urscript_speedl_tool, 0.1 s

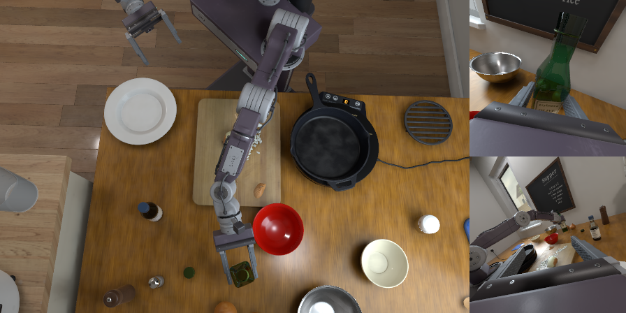R -221 943 611, 52 7 -85, -84 21 -50, 110. L 29 1056 -58, 21 41 -89, -97 1 -22, 64. Camera 1224, 1 96 27, 100 -1 0

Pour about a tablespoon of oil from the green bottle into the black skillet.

speedl(in_tool([0.000, 0.000, 0.000, 0.00, 0.00, 0.00]), a=5) # right
rq_move(0) # right
speedl(in_tool([0.130, -0.229, -0.003, 0.55, 0.11, -0.29]), a=5) # left
rq_move(130) # left
